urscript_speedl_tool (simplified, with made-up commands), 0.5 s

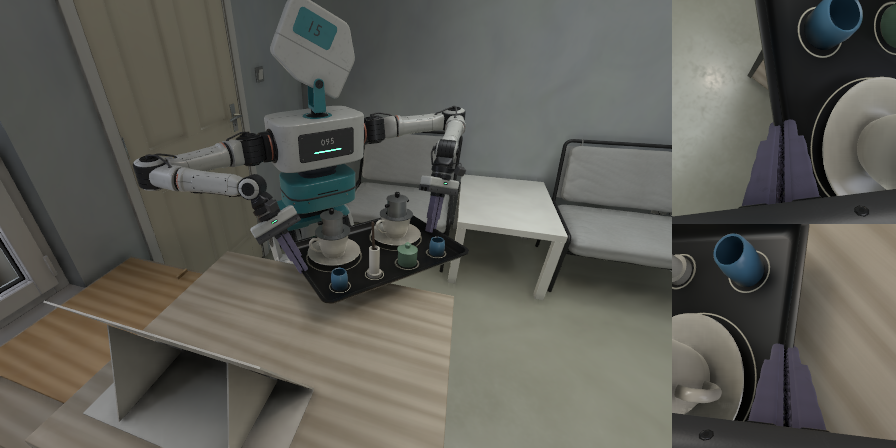R -111 582 758, 47 84 -27, -84 33 -43, 3. L 299 586 959, -18 91 -37, -86 -33 -40, 3. Base. Camera 1438, -1 50 86, 100 3 0

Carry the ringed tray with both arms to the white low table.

right: speedl(in_tool([0.000, 0.000, 0.000, 0.00, 0.00, 0.00]), a=5)
right: rq_move(255)
left: speedl(in_tool([0.000, 0.000, 0.000, 0.00, 0.00, 0.00]), a=5)
left: rq_move(255)
set_base([-0.050, -0.005, 0.451])
